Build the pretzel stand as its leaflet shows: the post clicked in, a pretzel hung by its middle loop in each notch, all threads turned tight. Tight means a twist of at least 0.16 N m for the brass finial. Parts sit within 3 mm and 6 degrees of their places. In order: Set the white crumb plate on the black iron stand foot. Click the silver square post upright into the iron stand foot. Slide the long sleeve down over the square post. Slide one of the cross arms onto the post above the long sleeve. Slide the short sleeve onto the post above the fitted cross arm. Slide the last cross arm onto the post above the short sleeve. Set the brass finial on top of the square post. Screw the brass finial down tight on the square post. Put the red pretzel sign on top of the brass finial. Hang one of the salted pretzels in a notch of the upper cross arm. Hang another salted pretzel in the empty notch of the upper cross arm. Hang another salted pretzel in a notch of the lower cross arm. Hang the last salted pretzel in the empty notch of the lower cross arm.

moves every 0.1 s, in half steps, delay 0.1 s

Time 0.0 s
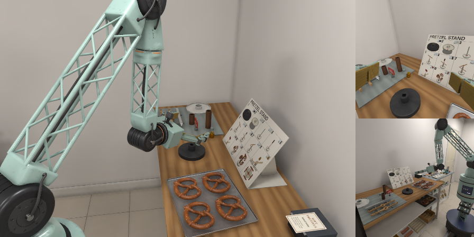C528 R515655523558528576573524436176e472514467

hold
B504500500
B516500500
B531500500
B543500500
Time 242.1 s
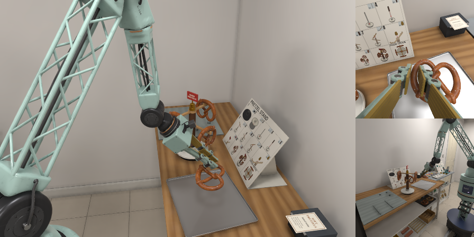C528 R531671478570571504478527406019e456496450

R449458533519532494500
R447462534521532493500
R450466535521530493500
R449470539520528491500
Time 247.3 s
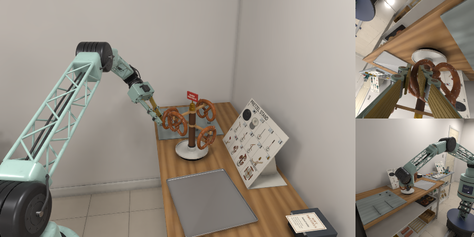C528 R475676574554560441569507572019e417573518

R504506509
hold
hold
R500500500
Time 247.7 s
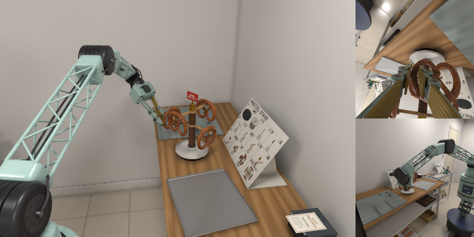C528 R476676575554561442571503570019e417574518

R505502496501500497500
R513504490
R521502482501500497500
R526500476501500497500
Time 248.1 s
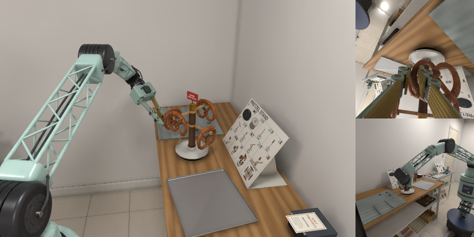C528 R478677573555560442572501570019e418572517

R528498473
R527498471
R520502476
R512506486
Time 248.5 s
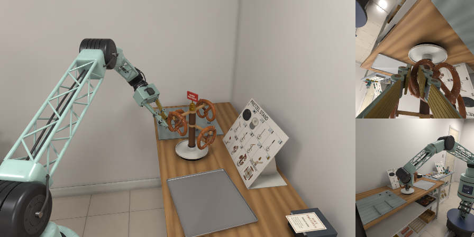C528 R484677567556560443571500570019e422566515

R505508496
R502510499
R500512500
R500512500
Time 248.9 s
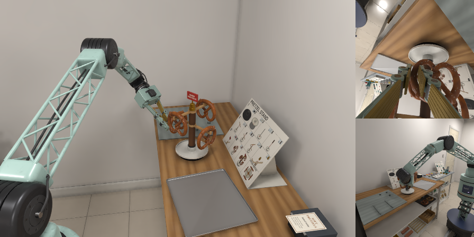C528 R485679566555560443572501570019e422568515

R500508500
R500504500
hold
hold
R500500500500500500510
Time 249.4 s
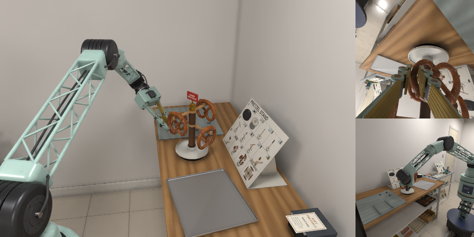C528 R485681566556560443571500570019e422568515

hold
hold
hold
hold
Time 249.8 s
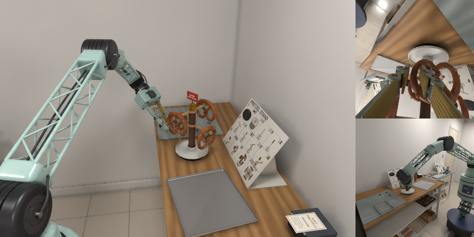C528 R485681566556560443571500570029e422568515

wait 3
R491494508
R482488519
R474484526
R473484529
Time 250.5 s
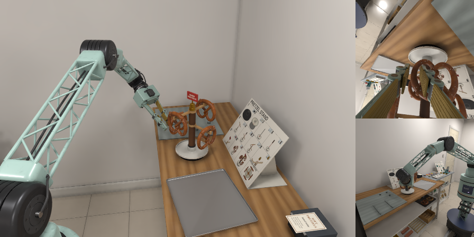C528 R481678570556560443572500570029e420570516

R470478531
R469470533500500500540
R469462533500500500540
R470458532497500499540
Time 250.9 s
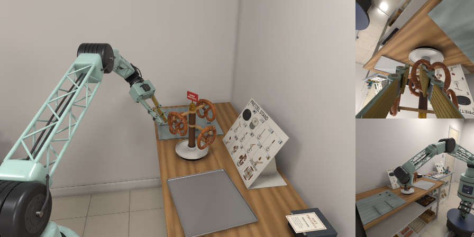C528 R475672577555561443572501570031e416573518

R470454532497500499540
R470456531499500498540
R481470517499500498534
R494490507
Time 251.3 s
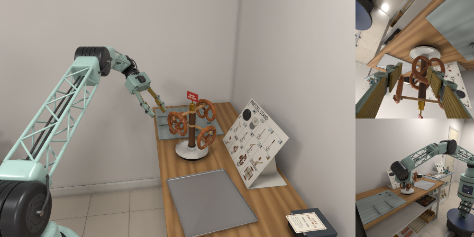C528 R469663583555561443572501570085e412576519

hold
hold
hold
hold
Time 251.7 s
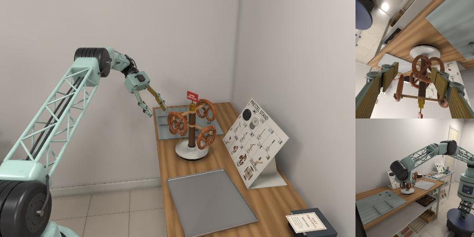C528 R469663583555560442572501570091e412577519

R503484497504494505460
R506466493508488508460
R510452483512484512460
R515458480513482516460
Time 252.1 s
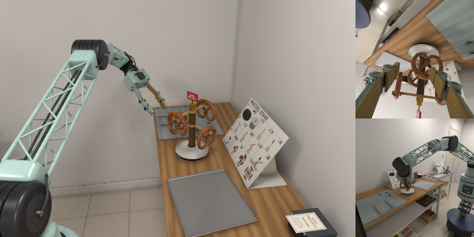C528 R470658581557565449566501575070e412561514

R519454474514482518460
R519454474515480520473
R520456470514480522500
R524456466513478525500
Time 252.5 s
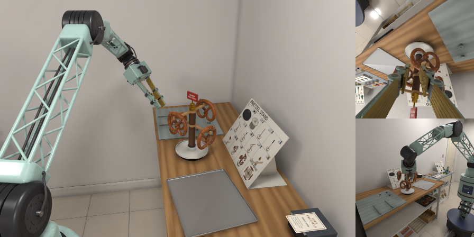C528 R475648575555575464553501585029e415534500

R528456464514476527500
R526456460514476527500
R528456460512476528500
R529460461511474530500
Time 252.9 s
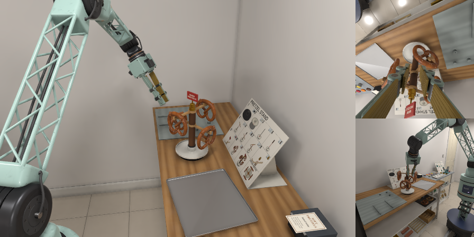C528 R481639567546587481536501593029e422511481

R529460461509474531500
R529462461506476530500
R531464461505476531500
R531468461505474531500
